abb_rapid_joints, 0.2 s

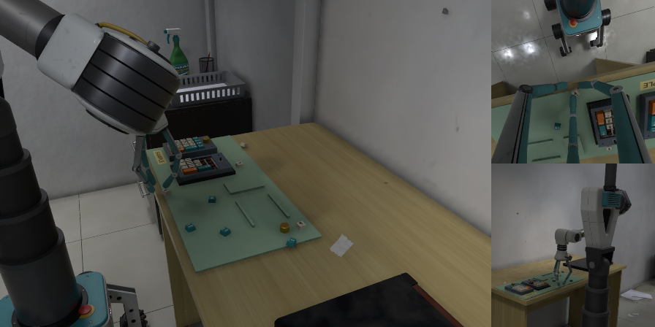R joints 60 48 -102 138 50 -84 49, 324 -110 38, 0 0 -100, 69 72 0, 25, tips 0 -19 200, 16 9 200, -17 10 200. Torso joints 402. Base. Camera 222 -960 528, 32 82 -47, 93 -37 -2
MoveAbsJ [59.8,47.6,-102.0,138.2,49.6,-84.0,49.1], vmax, fine, tool0;
g_MoveTo 25.4;
Set_thumb [0.0,-19.2,199.6];
Set_index [16.1,9.3,199.8];
Set_middle [-16.9,9.7,199.8];
Set_torso [401.6];
Set_base [0.0,0.0,0.0];

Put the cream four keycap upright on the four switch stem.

MoveAbsJ [58.5,47.5,-98.7,136.1,50.7,-84.1,58.3], vmax, fine, tool0;
g_MoveTo 25.9;
Set_thumb [0.0,-18.5,199.4];
Set_index [16.2,9.0,199.3];
Set_middle [-17.0,9.7,200.0];
Set_base [0.2,0.0,0.0];
